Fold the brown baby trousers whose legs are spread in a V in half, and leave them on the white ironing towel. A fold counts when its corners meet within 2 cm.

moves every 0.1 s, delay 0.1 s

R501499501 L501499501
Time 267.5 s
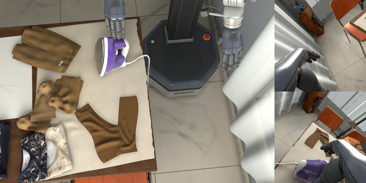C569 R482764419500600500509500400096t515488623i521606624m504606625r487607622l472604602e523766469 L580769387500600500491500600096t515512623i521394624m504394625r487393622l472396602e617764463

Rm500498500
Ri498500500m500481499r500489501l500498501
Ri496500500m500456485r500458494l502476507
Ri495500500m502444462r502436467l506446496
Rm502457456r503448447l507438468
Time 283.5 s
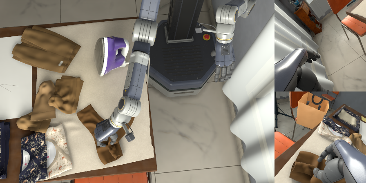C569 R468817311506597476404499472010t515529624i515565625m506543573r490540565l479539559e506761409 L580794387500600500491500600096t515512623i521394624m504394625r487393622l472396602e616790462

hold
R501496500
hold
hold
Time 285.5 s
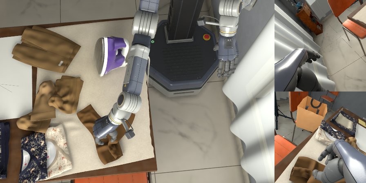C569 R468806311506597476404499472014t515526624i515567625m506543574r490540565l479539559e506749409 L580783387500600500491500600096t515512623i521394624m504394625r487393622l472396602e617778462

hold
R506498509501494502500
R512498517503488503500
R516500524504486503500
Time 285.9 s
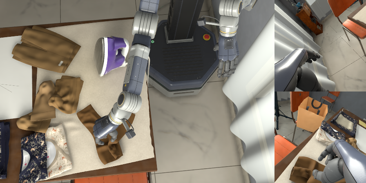C569 R469806312506597477405498468014t515526624i515567625m506543574r490540565l479539559e507751411 L580783387500600500491500600096t515512623i521394624m504394625r487393622l472396602e617778462

R520501528504486504500
R523503532505486504500
R524505534505486503500
R524508534504485503500
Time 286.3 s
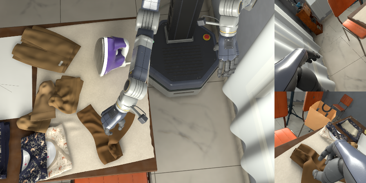C569 R479807326504599485416495446014t515526624i515567625m506543574r490540565l479539559e510768428 L580783387500600500491500600096t515512623i521394624m504394625r487393622l472396602e617778462

R524511532504485503500
R520513527505486503500
R515515521505486503500
R510516513504486503500
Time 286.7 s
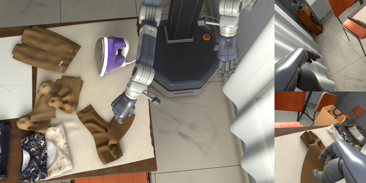C569 R487811338502600492428496430014t515526624i515567625m506543574r490540566l479539559e512774438 L580783387500600500491500600096t515512623i521394624m504394625r487393622l472396602e617778462

R506515507504487503500
R503509503503492502500
hold
hold
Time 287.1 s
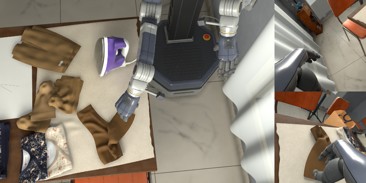C569 R490818341499600498442497419014t515526624i515567625m506543574r490540566l479539559e513775443 L580783387500600500491500600096t515512623i521394624m504394625r487393622l472396602e617778462

hold
hold
R500506499
R500513498500499500500
R500515499500498500500
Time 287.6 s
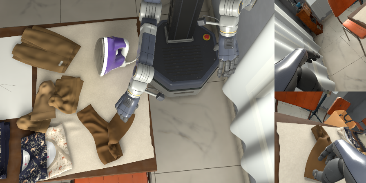C569 R490820341499600498442498418014t515526624i515567625m506543574r490540566l479539559e512775442 L580783387500600500491500600096t515512623i521394624m504394625r487393622l472396602e617778462

R500514499
R500512500499499500500
R501509501
R501507502500499501500
